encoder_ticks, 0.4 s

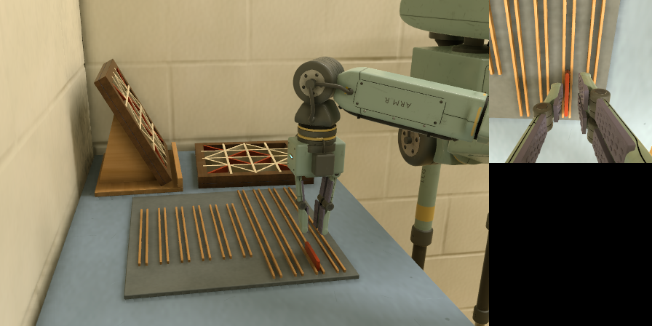R joints -85 103 69 127 67 98 52, 557 109 891, 0 0 -100, -99 15 0, 18. Torso joints 561. Base. Camera 956 851 1281, -33 -89 -32, -94 34 0
1082,3217,2833,3498,2809,3165,2640,18,561,0,0,2048

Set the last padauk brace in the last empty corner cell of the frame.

1069,3198,2861,3479,2846,3168,2704,18,561,0,0,2048
